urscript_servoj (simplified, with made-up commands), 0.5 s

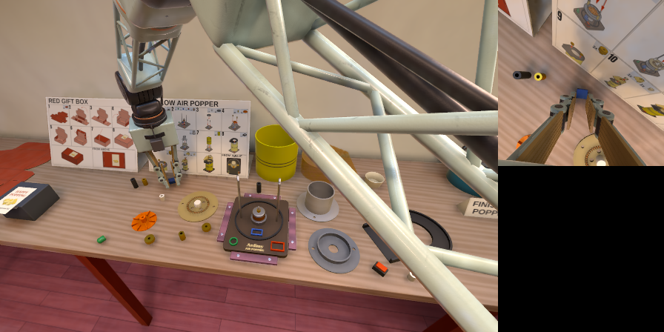R joints -46 61 64 -1 52 17, 745 723 24, 5 3 -100, 49 -87 0, 22. Torso joints 52. Base. Camera 202 349 545, 77 13 -62, 14 -99 -3
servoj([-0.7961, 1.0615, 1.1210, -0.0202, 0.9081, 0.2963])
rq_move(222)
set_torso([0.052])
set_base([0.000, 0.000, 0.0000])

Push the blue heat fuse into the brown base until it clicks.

servoj([-0.7842, 0.9969, 1.1609, -0.0054, 0.9920, 0.1735])
rq_move(255)
set_base([0.000, 0.000, -0.0001])
